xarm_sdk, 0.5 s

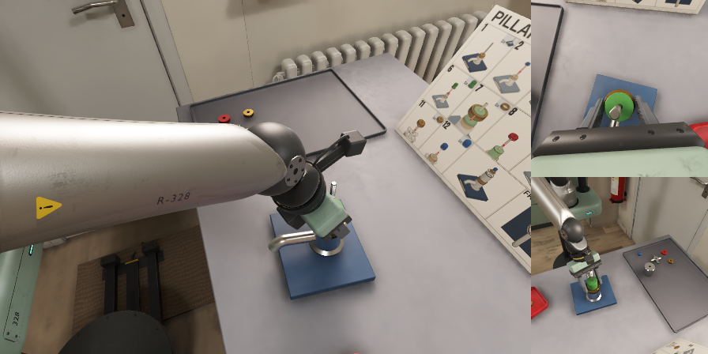R 674 -57 100, 43 10 -90, 22 -98 0, 54. Base. Camera 527 -292 530, 13 63 -76, 95 -31 -9
arm.set_servo_cartesian([674.2, -57.2, 100.0, 179.9, -26.2, 12.9])
arm.set_gripper_position(420)
base.move(0.0, 0.0, 0.0)

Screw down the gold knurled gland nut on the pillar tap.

arm.set_servo_cartesian([674.3, -56.8, 98.0, 179.8, -25.6, -9.5])
arm.set_gripper_position(343)
base.move(0.0, 0.1, 0.0)
